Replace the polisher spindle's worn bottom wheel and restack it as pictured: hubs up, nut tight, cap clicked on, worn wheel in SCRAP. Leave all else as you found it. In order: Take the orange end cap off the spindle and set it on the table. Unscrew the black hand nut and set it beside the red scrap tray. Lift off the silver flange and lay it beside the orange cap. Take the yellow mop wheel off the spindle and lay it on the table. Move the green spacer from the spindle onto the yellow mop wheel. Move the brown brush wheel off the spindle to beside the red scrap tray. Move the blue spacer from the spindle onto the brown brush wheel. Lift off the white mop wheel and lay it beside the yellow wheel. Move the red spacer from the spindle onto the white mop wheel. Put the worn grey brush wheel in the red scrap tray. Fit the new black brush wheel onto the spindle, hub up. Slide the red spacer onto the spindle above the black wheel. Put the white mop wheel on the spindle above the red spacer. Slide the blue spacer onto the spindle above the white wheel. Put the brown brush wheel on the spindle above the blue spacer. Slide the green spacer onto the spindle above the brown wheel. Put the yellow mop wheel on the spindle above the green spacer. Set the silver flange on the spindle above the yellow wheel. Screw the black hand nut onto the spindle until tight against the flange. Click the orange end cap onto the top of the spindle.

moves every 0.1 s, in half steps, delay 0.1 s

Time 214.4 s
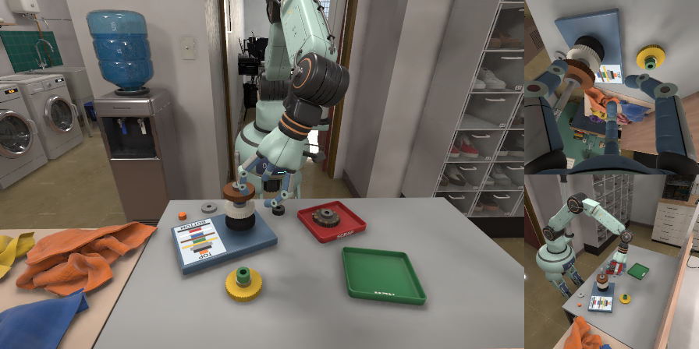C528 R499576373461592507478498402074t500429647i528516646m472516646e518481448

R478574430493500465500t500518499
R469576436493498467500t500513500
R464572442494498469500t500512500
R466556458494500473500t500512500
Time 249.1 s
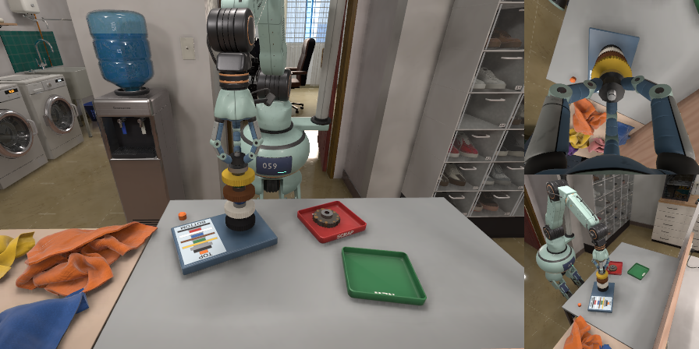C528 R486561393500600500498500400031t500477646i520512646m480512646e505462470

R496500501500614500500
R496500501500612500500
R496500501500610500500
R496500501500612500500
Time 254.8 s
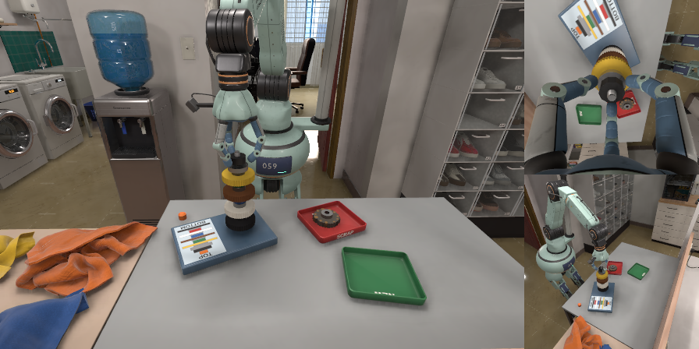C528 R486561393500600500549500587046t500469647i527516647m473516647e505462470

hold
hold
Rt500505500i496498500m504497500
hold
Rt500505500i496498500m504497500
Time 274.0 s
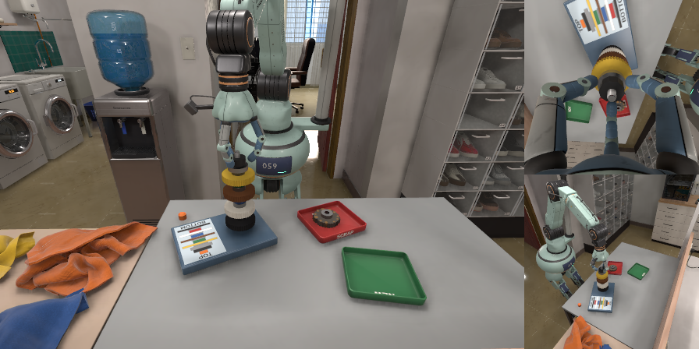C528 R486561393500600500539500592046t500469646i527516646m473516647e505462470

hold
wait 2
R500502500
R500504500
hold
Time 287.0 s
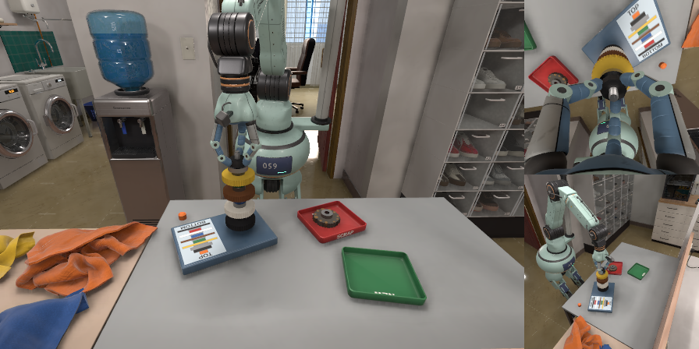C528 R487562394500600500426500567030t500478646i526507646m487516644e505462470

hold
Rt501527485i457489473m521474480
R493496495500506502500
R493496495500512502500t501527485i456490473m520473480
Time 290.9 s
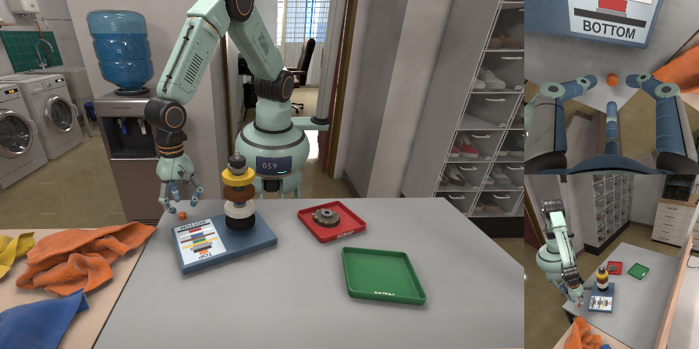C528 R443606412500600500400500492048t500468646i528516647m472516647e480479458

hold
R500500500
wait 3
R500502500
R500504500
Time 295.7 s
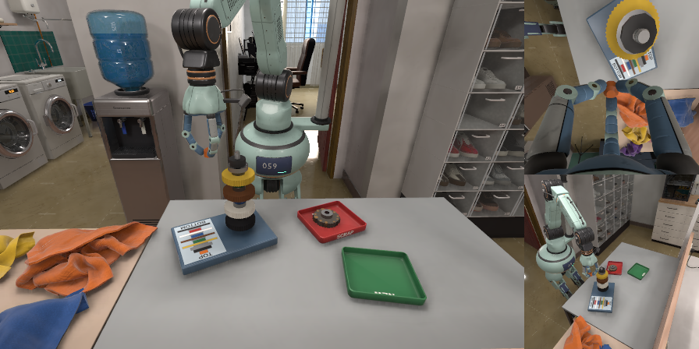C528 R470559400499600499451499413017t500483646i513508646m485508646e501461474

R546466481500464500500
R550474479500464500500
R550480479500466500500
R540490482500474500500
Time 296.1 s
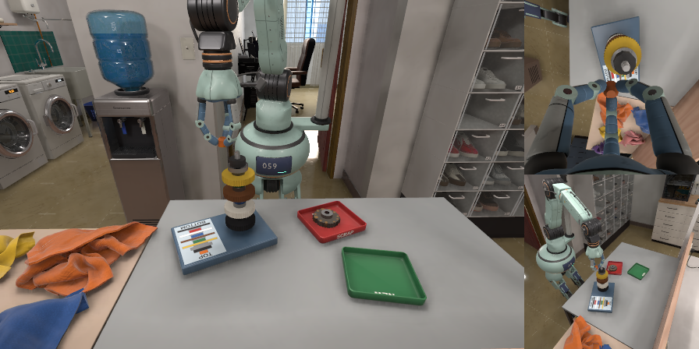C528 R480551396500600500477500403017t500483646i513508646m485508646e504460475

R529496488500482500500
R515500494
R504502497500498498500
hold
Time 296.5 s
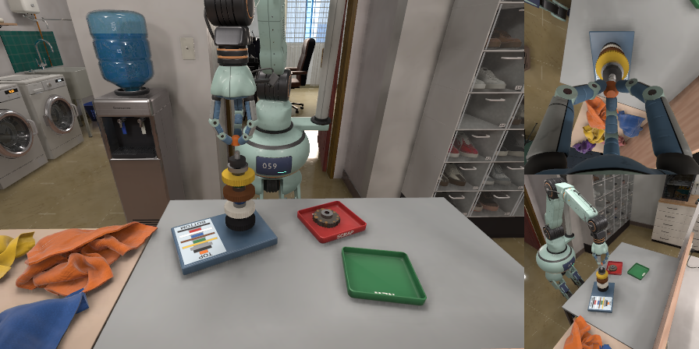C528 R486550393499600500491500400017t500483646i513508646m485508646e506460474

hold
R502510498
R504520497
R502522498
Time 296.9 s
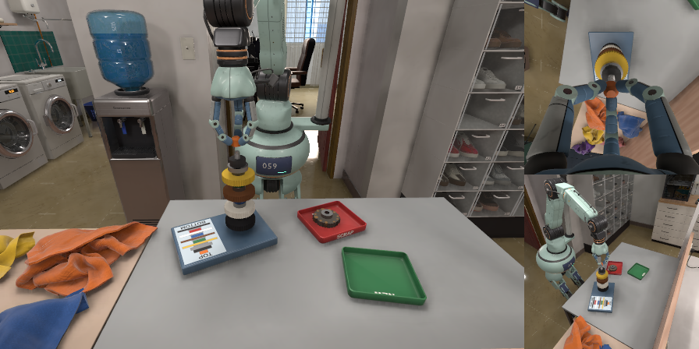C528 R486551393500600500491500400017t500483646i513508646m485508646e506460473

R500518500
R500516500
R500514500
R500508500
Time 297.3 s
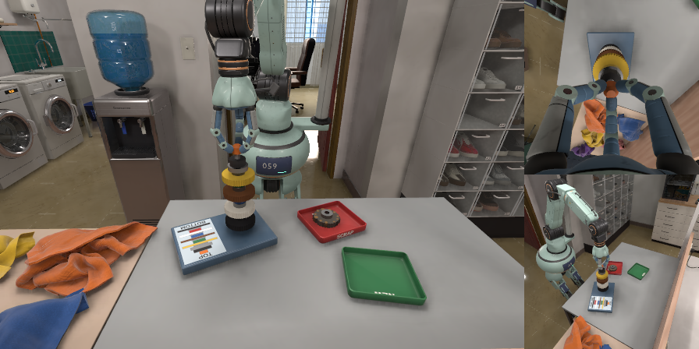C528 R487555393500600500491500400017t500483646i513508646m485508646e506461472

hold
Ri486490491
hold
R500502500t500515492i482488488m520490487
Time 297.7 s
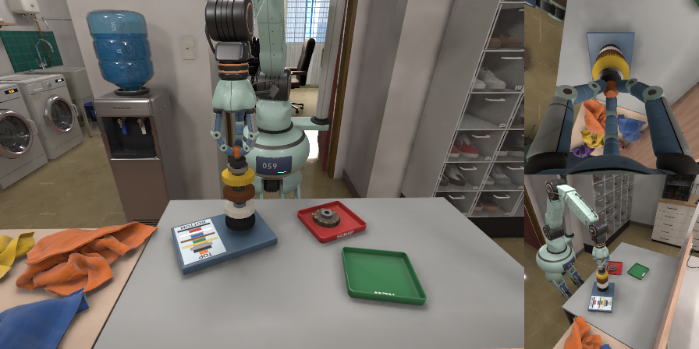C528 R487556393500600500491500400017t500483646i513508646m485508646e506461472

R500508500t500524486i472483478m529484477
R500516500t500528483i468481473m533482473
R502522500m532481474
R502528500
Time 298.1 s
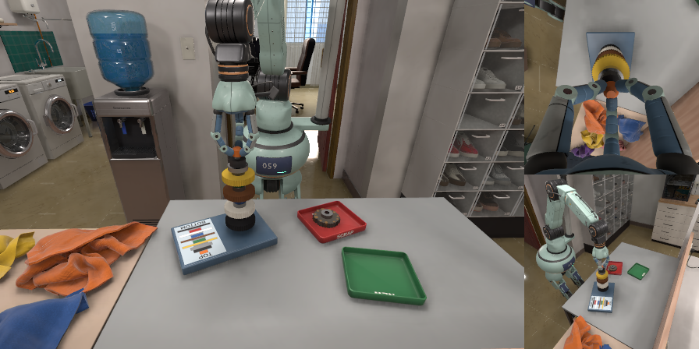C528 R487557393500600499491500400015t500484646i513506645m487508645e505462471

R500532498
R500536498
R500536498
R500536498
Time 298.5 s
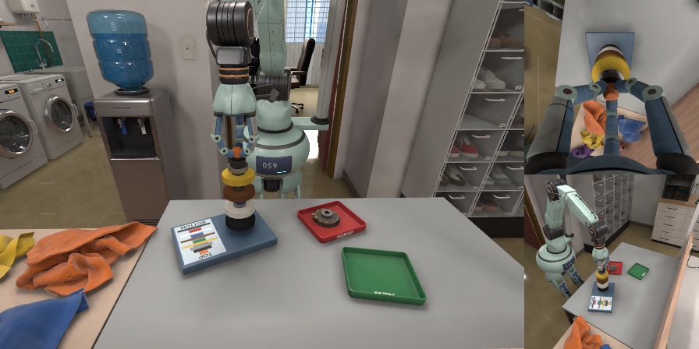C528 R487558393500600499491499400014t500485645i513506644m486508644e505462471

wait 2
R500524498
R500512498
R500502498
R500494498
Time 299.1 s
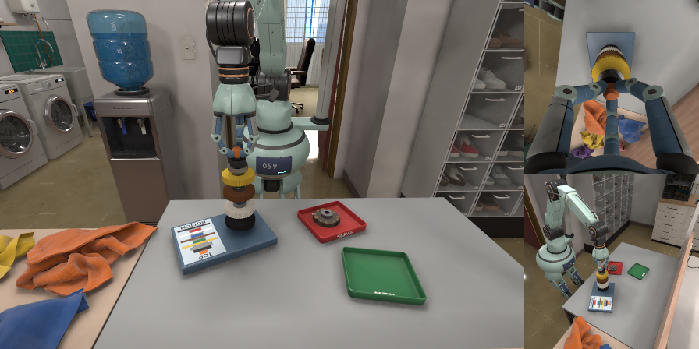C528 R487558393500600500491500400014t500485645i513506644m486508645e505462471

R500494498
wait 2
Rt500515493i482491490m518490490
Rt500501500i499500500m501500500
R500498500t500498500i502501500m499501500
Rt500496499i503501499m497502499
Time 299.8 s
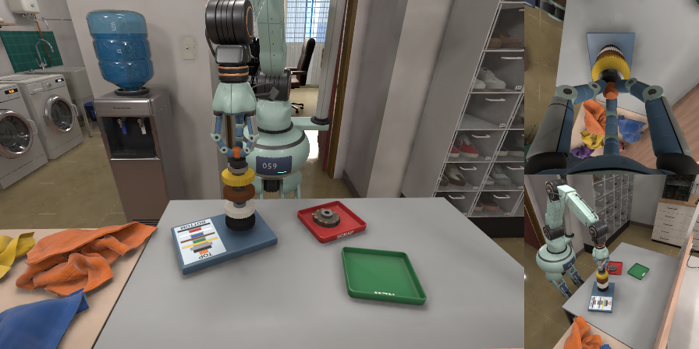C528 R487557393500600500491500400018t500482647i514507646m485509646e505462471

R502500500t500490499i509506499m492505499
R502496500t500475500i523514501m479512500
R500482500t500476501i523514502m479512501
R500468500t500485500i515510501
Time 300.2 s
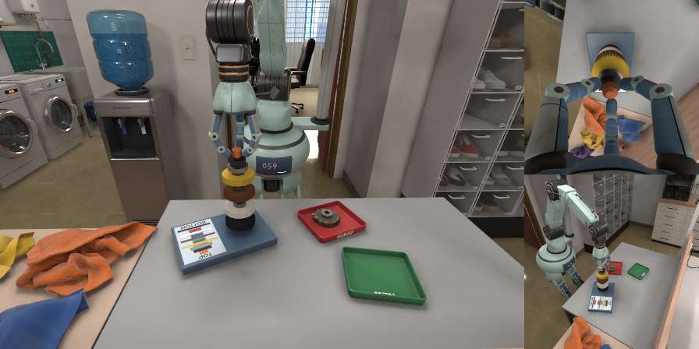C528 R487557393500600500491500400041t500470646i524513645m476514646e506461471

R500456502t500495500
R498446502
R498432502
R498420500
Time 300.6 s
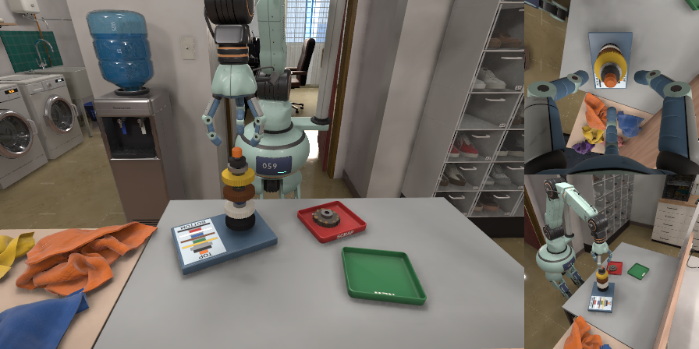C528 R487547393500600500491500400074t500455646i539522647m461522646e506460474

R498414500
R498420502
R498440502
R498458502
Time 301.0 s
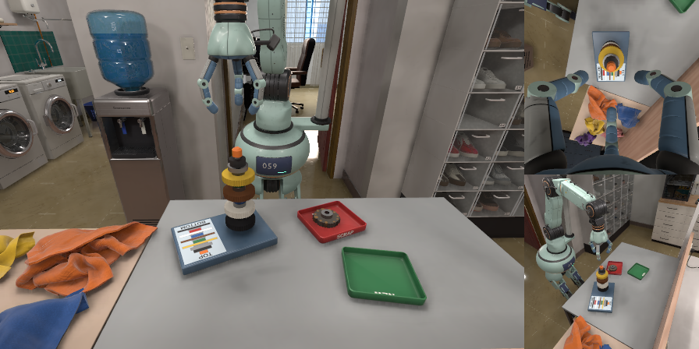C528 R486528393500600500491500400074t500455646i539523647m461523646e507458478

R500480500
R500492500
R500500500
hold
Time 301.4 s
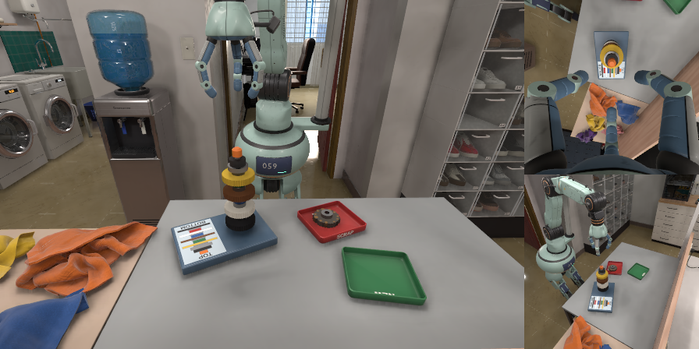C528 R486524393500600500491500400074t500455646i539523647m461523646e507458478

hold
hold
hold
hold
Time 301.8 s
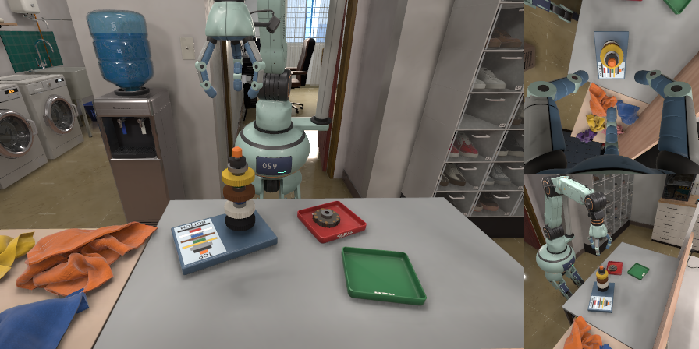C528 R486524393500600500491500400074t500455646i539523647m461523646e507458478

hold
hold
hold
hold
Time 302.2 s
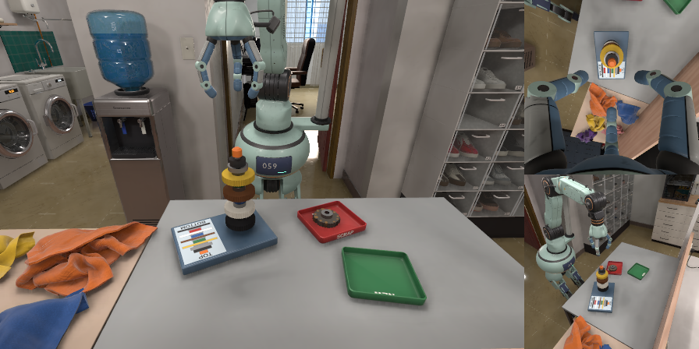C528 R486524393500600500491500400074t500455646i539523647m461523646e507458478

done
